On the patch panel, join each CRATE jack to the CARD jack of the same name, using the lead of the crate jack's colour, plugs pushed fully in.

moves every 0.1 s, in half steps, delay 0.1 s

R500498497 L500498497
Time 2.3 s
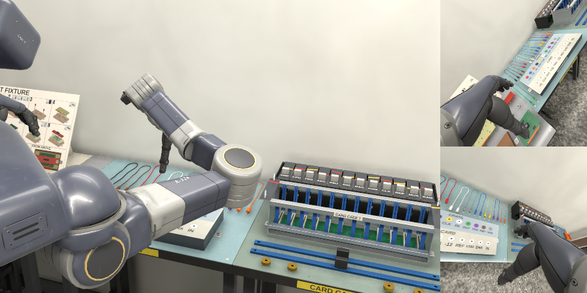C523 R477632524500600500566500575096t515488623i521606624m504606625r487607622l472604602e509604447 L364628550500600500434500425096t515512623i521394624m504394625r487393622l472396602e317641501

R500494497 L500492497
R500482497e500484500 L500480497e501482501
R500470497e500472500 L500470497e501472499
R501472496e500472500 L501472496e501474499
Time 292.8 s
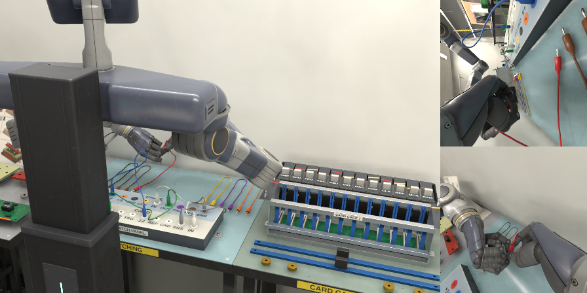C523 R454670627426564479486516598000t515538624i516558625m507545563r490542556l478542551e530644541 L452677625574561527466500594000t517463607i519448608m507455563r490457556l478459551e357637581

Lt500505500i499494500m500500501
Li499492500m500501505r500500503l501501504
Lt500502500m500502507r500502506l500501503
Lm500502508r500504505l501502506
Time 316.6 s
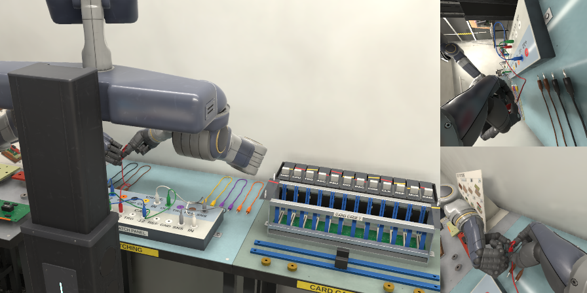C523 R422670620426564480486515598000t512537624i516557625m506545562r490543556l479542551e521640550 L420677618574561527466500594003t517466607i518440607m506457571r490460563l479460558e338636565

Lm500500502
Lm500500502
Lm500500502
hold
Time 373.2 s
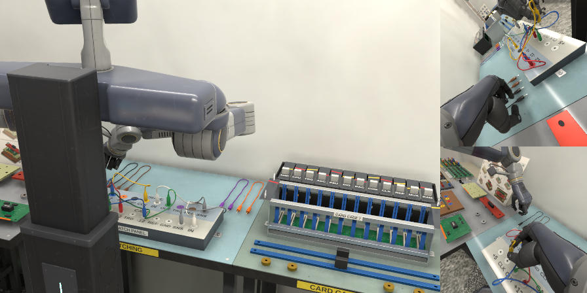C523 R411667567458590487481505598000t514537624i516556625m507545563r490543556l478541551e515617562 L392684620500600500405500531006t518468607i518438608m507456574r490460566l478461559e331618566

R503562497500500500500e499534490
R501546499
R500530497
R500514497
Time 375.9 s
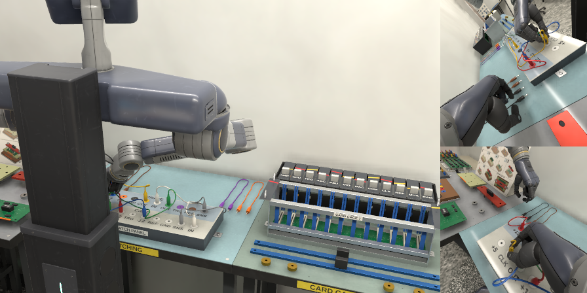C523 R411685567458590488480504598000t514537624i516556625m507545563r490543556l478541551e515628558 L392684619500600500405500532006t518468607i518438608m507456574r490460566l478461559e331618566

R503526497
R503526497
R501520499
hold
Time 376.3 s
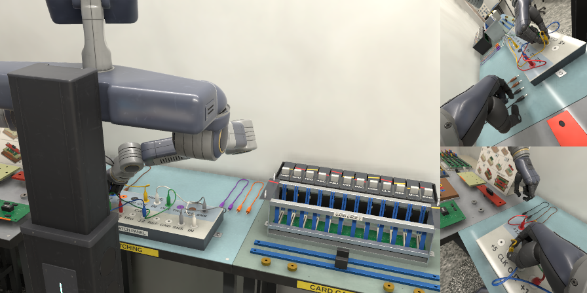C523 R411686567457590488480504598000t514536624i516555625m507545563r490543556l478541551e515629558 L392684620500600500405500532006t518468607i518438608m507456574r490460566l478461559e331618567

hold
hold
R503510497501500499500t505534483i507469483m500500501 L520500494
R501502499t503518493i503484493m500501503r500500503l500500501 L544502490500498500500
R501500499500500500500t501499499i500503499m500497507r501497506l501498506 L572506485500496500500e515506518
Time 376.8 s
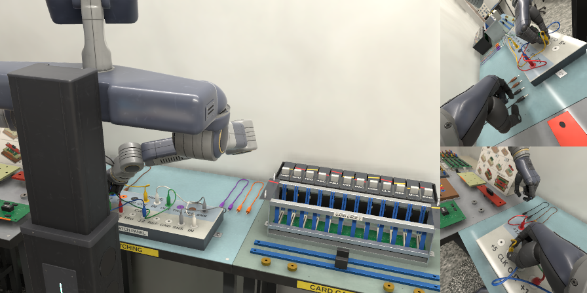C523 R411686567457590488480504598000t514536624i516555625m507545563r490543556l478541551e515629558 L394684619500600500405500531006t518468607i518438608m507456574r490460566l478461559e332618567

Rt501492500i499511500m500497508r500498505l501498505 L593510481500494500500e523508526
Rt501492500i498512501m499499508r500499503 L600520476e528516528
Rt500492500i498510501r500500502l500500502 L593526478501496499500e534520531
Rt500497500i499503500m500500502r500500502 L572522482501496499500e528514526
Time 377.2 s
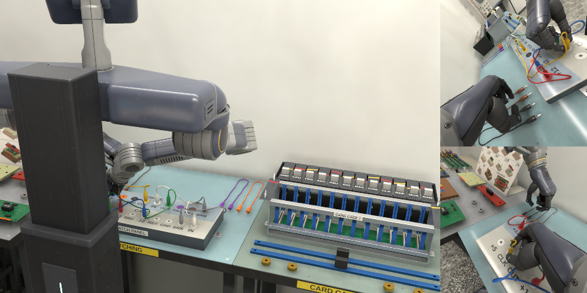C523 R411686568457590488480504598008t515530624i516563625m507543571r490541562l479539556e516629558 L412687616500600500404500528006t518468607i518438608m507456574r490460566l478461559e336620572

Rm500500501r500500502l500500502 L548516486e521508518
Rt500501500i500499500r500500502 L524508493
R501498499r500500502l500500502 L508502497
R504484499r500500502 L501500499500498500500
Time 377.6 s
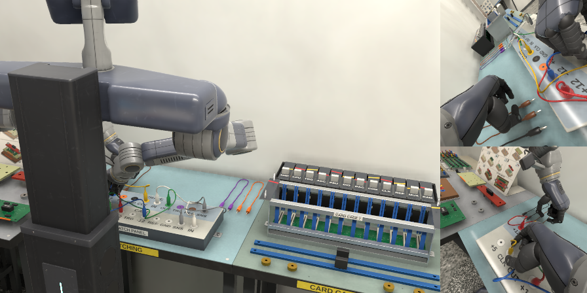C523 R411686568457590488480504598013t515527624i515566625m506543574r490541564l478539558e515629558 L423691613500600500404500527006t518468607i518438608m507456574r490460566l478461559e341622576

R510466499l501500501e511476506
R523446500e523460506
R535430504e538450502 L500498497
R549424510e550442493
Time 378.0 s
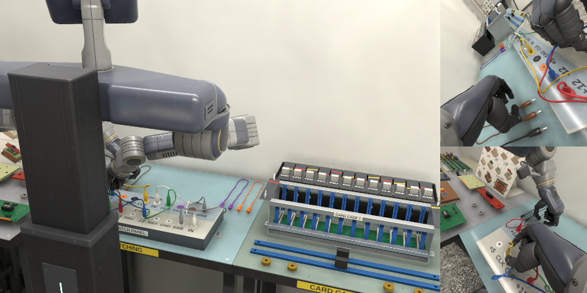C523 R413680568457590488480504598013t515527624i515566625m506543574r490541566l479539559e518625558 L423691613500600500403501526006t518468607i518438608m507456574r490460566l478461559e341622576

R561428519501500496500e559436486
R572448530503500492500e564440476
R579470540504500487500e561444471
R582484548504502484500e558450468
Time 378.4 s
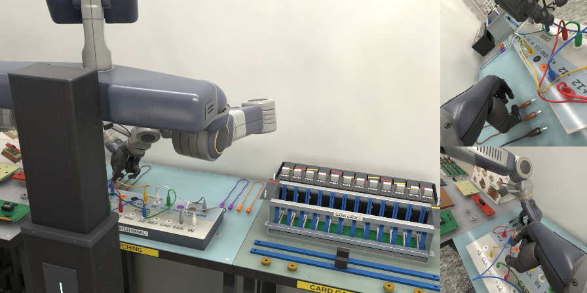C523 R426665572460591489481503598013t515527624i515566625m506543574r490541566l479539559e530612555 L423691613500600500403501526006t518468607i518438608m507456574r490460566l478461559e341622576

R583492553504502484500e552454465
R583496553506500486500e544458465 Le500500500
R582496551507500484500e538464465
R580496550506502483500e531468469
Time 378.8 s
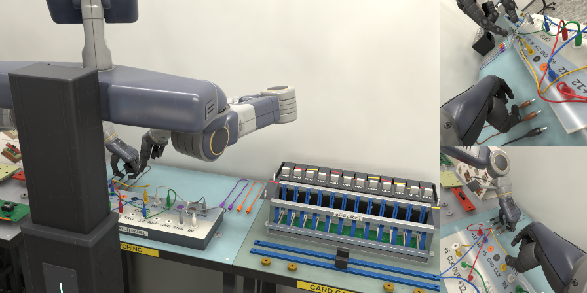C523 R445663584471595493482502598013t515527624i515566625m506543574r490541566l479539559e542601548 L423691613500600500403501526006t518468607i518438608m507456574r490460566l478461559e341622576

R575496547504502484500e524468473
R556496537506500489500e518476479
R538496524504500493500
R521498510
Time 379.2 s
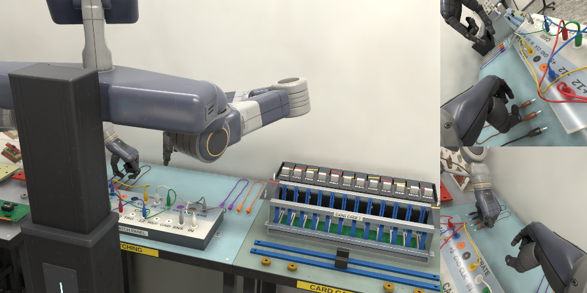C523 R461662594481598497482500598013t515527624i515566625m506543574r490541566l479539559e547595542 L423691613500600500403500526006t518468607i518438608m507456574r490460566l478461559e341622576

hold
hold
hold
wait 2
L497506486501502501500
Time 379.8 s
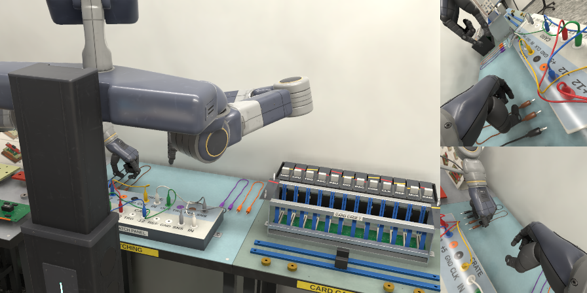C523 R463662596482598497483500598013t515527624i515566625m506543574r490541566l479539559e548594541 L423691613500600500403500526006t518468607i518438608m507456574r490460566l478461559e341622576

L494516475501502504500
L490528465501502507500
L489536460503504508500
L494538472e500510494
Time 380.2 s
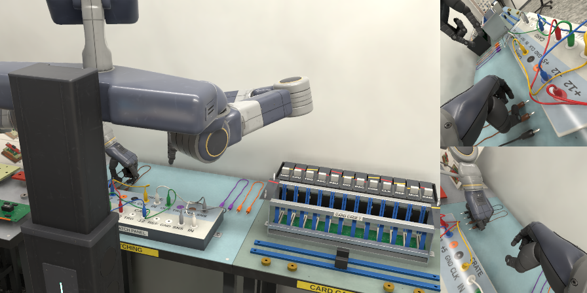C523 R463662596482598497483500598013t515527624i515566625m506543574r490541566l479539559e548594541 L422694609497600501404497527006t518468607i518438608m507456574r490460566l478461559e339623574

L499534487e506510500
L500524497e507512501
L501514499
hold
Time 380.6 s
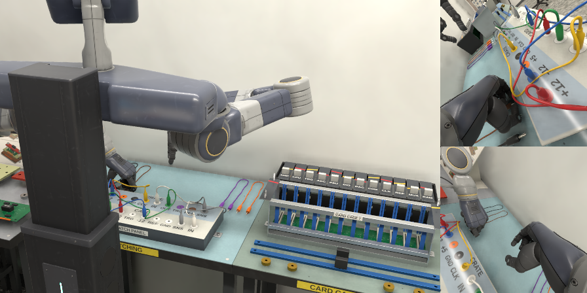C523 R463662596482598497483500598013t515527624i515566625m506543574r490541566l479539559e548594541 L421702605495600501404495529006t518468607i518438608m507456574r490460566l478461559e340625573

hold
hold
hold
hold
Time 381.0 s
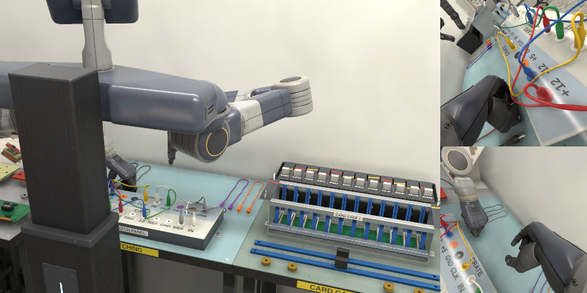C523 R463662596482598497483500598013t515527624i515566625m506543574r490541566l479539559e548594541 L421702605495600502404495529006t518468607i518438608m507456574r490460566l478461559e340626573

Lt500495500i501505500
hold
Li501505500
Li501505500
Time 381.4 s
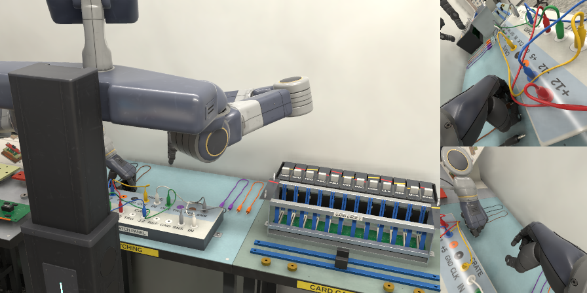C523 R463662596482598497483500598013t515527624i515566625m506543574r490541566l479539559e548594541 L421702605495600502404495529001t518465607i518441608m507456574r490460566l478461559e340626573

Li500505500
Lt499503500i500505500
Lt500501499i500501499
L500500497t500498498i500503498m500500498r500500499l501499499
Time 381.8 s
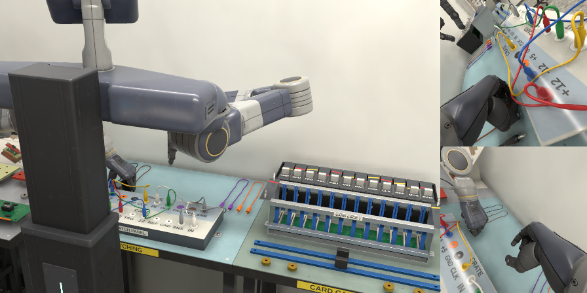C523 R463662596482598497483500598013t515527624i515566625m506543574r490541566l479539559e548594541 L421702605495600502404495529000t518463607i519446608m507456574r490460566l478461559e340626573

Lt501494497i501505497m500500497r500500497l501499497
hold
L501500499m500500497r500500497
Lt500497500i500503499m500500497r500500497l500500498
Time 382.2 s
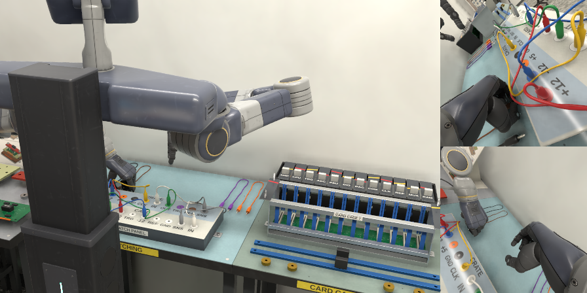C523 R463662596482598497483500598013t515527624i515566625m506543574r490541566l479539559e548594541 L421703605495600501404495529000t518462605i519448607m507456572r490460563l479460557e340626573

Lm500500497l500500498
L499502499t500497499m500500497r500500497l500499498
Lm500500497r500499498
L499500499
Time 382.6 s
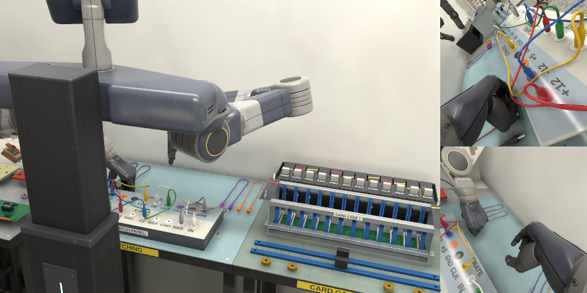C523 R463662596482598497483500598013t515527624i515566625m506543574r490541566l479539559e548594541 L421703605495600501404495529000t518462606i519449608m507456568r490460561l479460554e340626573

hold
hold
hold
L501502499
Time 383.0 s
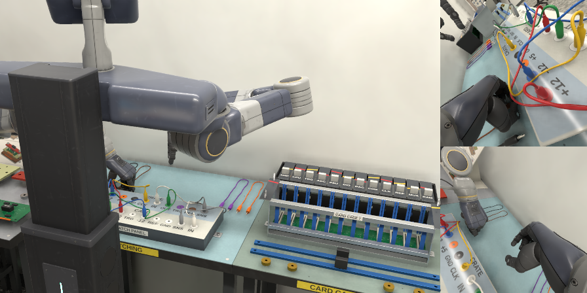C523 R463662596482598497483500598013t515527624i515566625m506543574r490541566l479539559e548594541 L421703605495600501404495529000t518462606i519449608m507456566r490459559l479459554e340626573

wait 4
Lm500500501
hold
Lm500500502r500500501l500500501
hold
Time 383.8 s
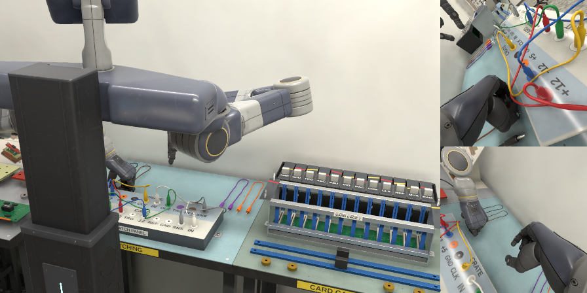C523 R463662596482598497483500598013t515527624i515566625m506543574r490541566l479539559e548594541 L421703605495600501404495529000t518462606i519449607m507456567r490459560l478459554e340626573

hold
Re500516500
Re507548496
Re507572493
Re503580492
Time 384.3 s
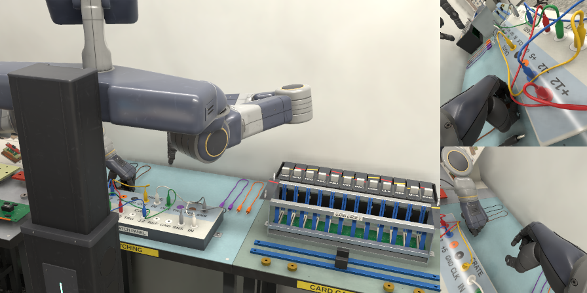C523 R463662596482598497483500598013t515527624i515566625m506543574r490541566l479539559e549599540 L421703605495600501404495529000t518462606i519449607m507456568r490459560l478459555e340626573

Re499582490
Re492580491
R499500499e486578491 L499500499
Re479594487
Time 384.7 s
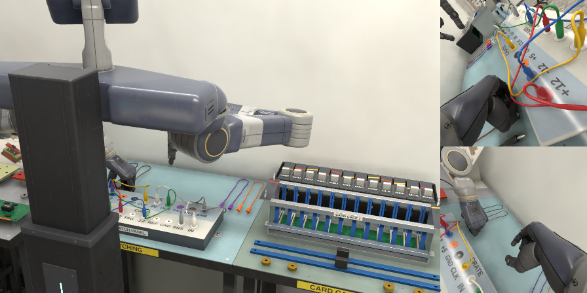C523 R463662596483598497483499598013t515527624i515566625m506543574r490541566l479539559e549614538 L421703605495600501404495529000t518462606i519449607m507456568r490459560l478459555e340626573

Re476582487
Re482548493
hold
L501500499
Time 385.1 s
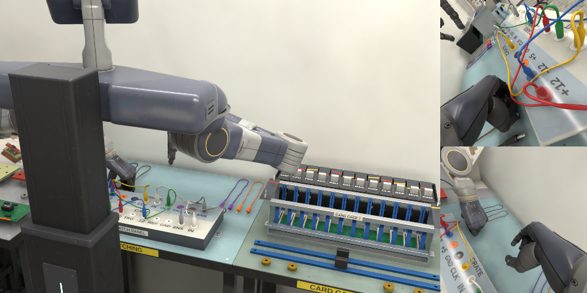C523 R463662596482598497483500598013t515527624i515566625m506543574r490541566l479539559e545631536 L421703605495600502404495529000t518462606i519449607m507456568r490459560l478459555e340626573

Li501504498
hold
hold
L501484499
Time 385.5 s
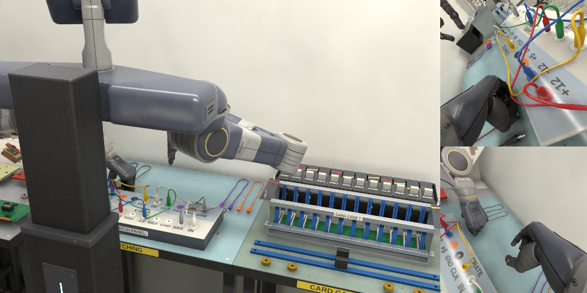C523 R463662596482598497483500598013t515527624i515566625m506543574r490541566l479539559e545631536 L421703605495600501404495529000t518462606i520449607m507456568r490459560l478459555e340626573

L501466499501504499500
L506456506509512494500t500495498i501504497
L510458513513522490500i501505497m500500499r499499499l501500499
L513462518516528487500
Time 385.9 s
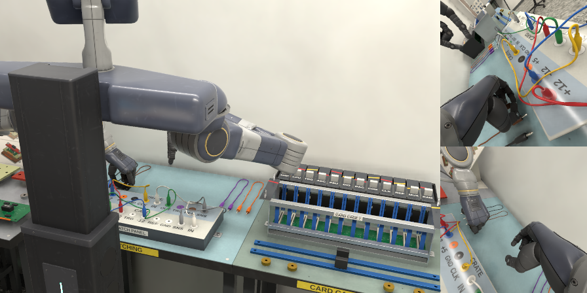C523 R463662596482598497483500598013t515527624i515566625m506543574r490541566l479539559e545631536 L422696607498600506406497534000t518462606i520449608m507456568r490459560l478459555e339624573

L514466520517530486500t500494497i500506496m500500497r500499498l500500498e507496510
L515470518518530487500
L513472518518528487500t501492497i501508495m500500497r500499498l500499498
L511474517518526485500
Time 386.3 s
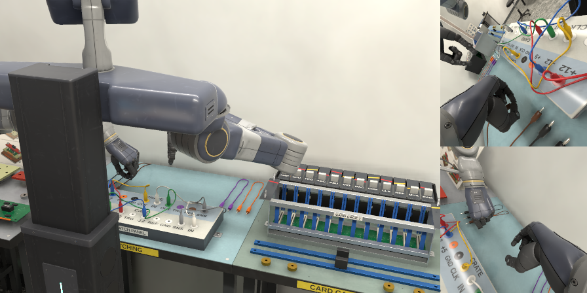C523 R463662596482598497483500598013t515527624i515566625m506543574r490541566l479539559e545631536 L425689612511598518416499554000t518462606i519449608m507456565r490458558l478459553e340624574

L513476516518526482500m500499498r499499498
R499500507499500504500 L511480517518526482500
R496500518496502510500 L511482517520526483500
R493502533491504520500 L513484516518526482500
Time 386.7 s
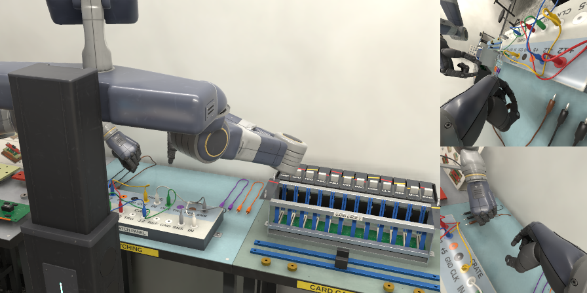C523 R463663597480598496483500599013t515527624i515566625m506543574r490541566l479539559e545631536 L428684616528592527428501570000t518461606i520449608m507455563r489457557l478458552e340627573

R491504545490504527500 L510484516517524480500e510514501
R490504552489504531500 L510486516516524479500e510514501
R487504555487504532500 L510486516517524477500
R487506555489504534500 L510488516516524476500
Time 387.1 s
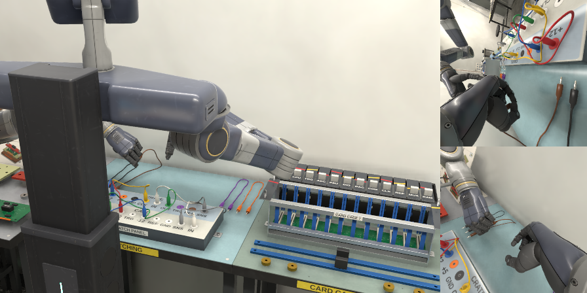C523 R460663608461591489485506599013t515527624i515566625m506543574r490541566l479539559e542635536 L431680620547582531443501582000t518461606i520449608m507455563r489457557l478458552e342631573

R487506555489506534500 L510490516514524477500
R486506554487506532500 L510492516514522477500
R483508554487506532500 L511492514514522477500
R477516551489506531500 L508492511511518480500
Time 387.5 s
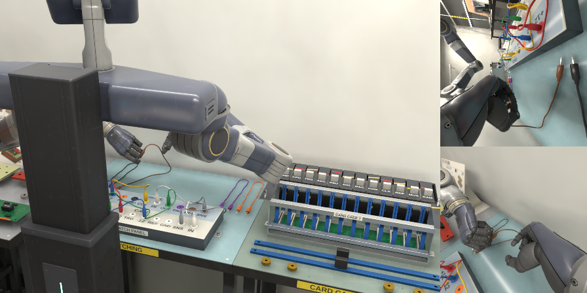C523 R456664618441579483486511598013t515527624i515566625m506543574r490541566l479539559e536640539 L434678624564571530457501590000t518461606i520449608m507455563r489457557l478458552e346636574

R470526544491504528500 L506494506507512487500
R462534527496502518500e462514515 L503498503504506493500
R456538507499502507500 L501498499
R458522497
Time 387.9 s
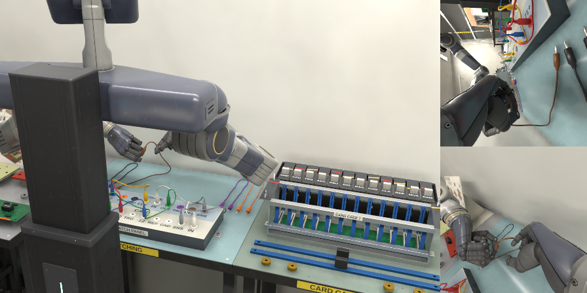C523 R448670628426564479486516598013t515527624i515566625m506543574r490541566l479539559e527643543 L435677626574561527466500594000t518461606i520449608m507455563r489457557l478458552e349638575

R460502494
R467488496
R473486496
R483490497
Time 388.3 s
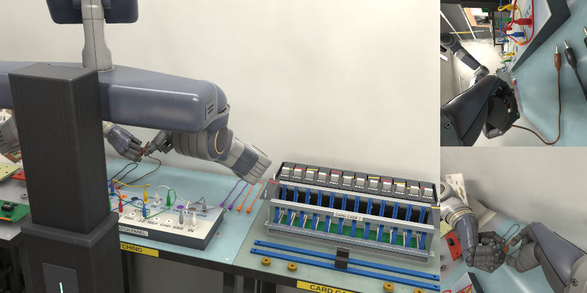C523 R440671628426564480487516598013t515527624i515566625m506543574r490541566l479539559e523644546 L435677626574561527466500594000t518461606i520449608m507455563r489457557l478458552e349638575

R493494496
hold
hold
hold
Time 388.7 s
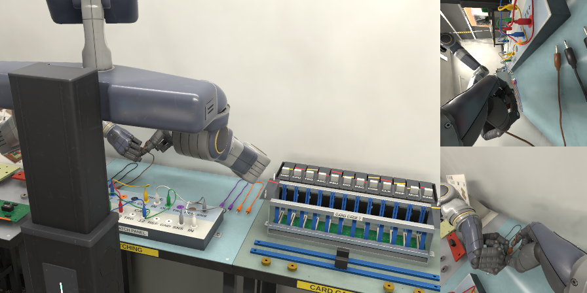C523 R438670628426564480487516598013t515527624i515566625m506543574r490541566l479539559e522643546 L435677626574561527466500594000t518461606i520449608m507455563r489457557l478458552e349638575

hold
hold
hold
hold
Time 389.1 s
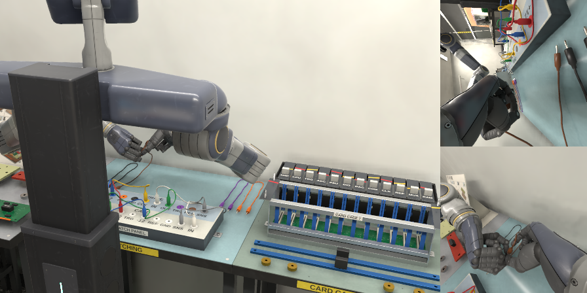C523 R438670628426564480487516598013t515527624i515566625m506543574r490541566l479539559e522643546 L435677626574561527466500594000t518461606i520449608m507455563r489457557l478458552e349638575

hold
hold
R501496496t500501500i500498500
R501494493t500504500i500495500
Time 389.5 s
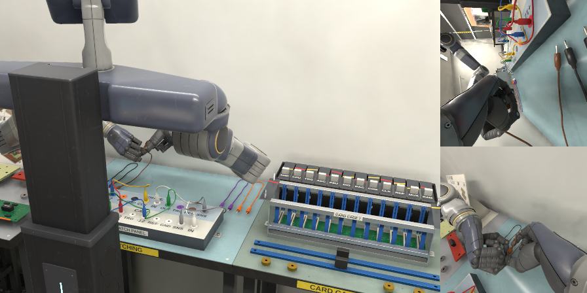C523 R438670628426564480487516598013t515527624i515566625m506543574r490541566l479539559e522643546 L435677626574561527466500594000t518461606i520449608m507455563r489457557l478458552e349638575

hold
Rt500504500i501495500
Rt500504500i501495500
hold
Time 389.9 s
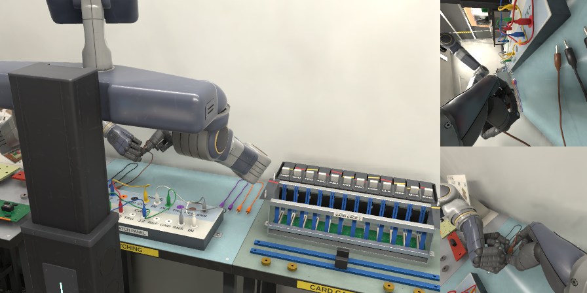C523 R438670627426564480487516598007t515531624i515562626m506543574r490541566l479539559e523643546 L435677626574561527466500594000t518461607i520449608m507455563r489457557l478458552e349638575

Rt500504500i500497500
Rt500505499i500494498
Rt501514495i502484494m500500497r500500498l500500498
Rt502523491i504476490r500500497
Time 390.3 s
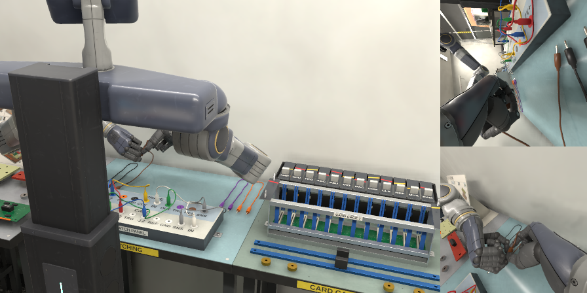C523 R438670627426564480487516598001t515534624i516558625m506543574r490541566l479539559e523643546 L435677626574561527466500594000t518461607i520448608m507455563r489457557l478458552e349638575

Rt502521491m500500497l501500497
Rt503521492m500500497r500500497 Li501509493r500500499l500500499
Rt503520493i502480491m500500497r500500497l501501498
Rt502517494i500481492m500500497l500500498
